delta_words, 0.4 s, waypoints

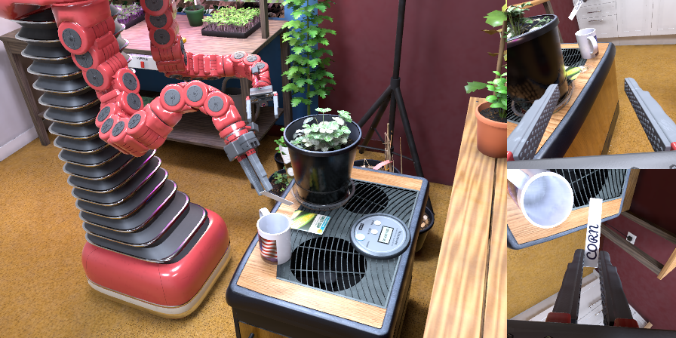R -31 702 961, 41 74 -53, 70 -63 -34, 17. L -30 761 1451, 0 23 -97, -99 10 3, 80. Camera 1499, -4 56 83, 100 8 0

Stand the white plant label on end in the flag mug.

R right 12 down 1 away 3 tipnear 10 ccw 13 tipleft 12 close 5 L right 0 tipaway 0
